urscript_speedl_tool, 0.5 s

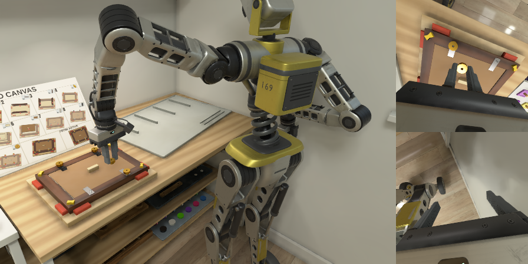R 458 652 1158, 18 98 9, 77 -20 61, 110. L -279 521 789, 0 100 0, -55 0 -83, 22. Base. Camera 637, 2 46 89, 100 -4 0

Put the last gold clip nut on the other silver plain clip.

speedl(in_tool([0.000, 0.000, 0.000, 0.00, 0.00, 0.00]), a=5) # right
rq_move(0) # right
speedl(in_tool([0.013, 0.183, 0.006, -0.01, 0.00, 0.18]), a=5) # left
rq_move(254) # left
set_base([0.000, 0.000, 0.000])
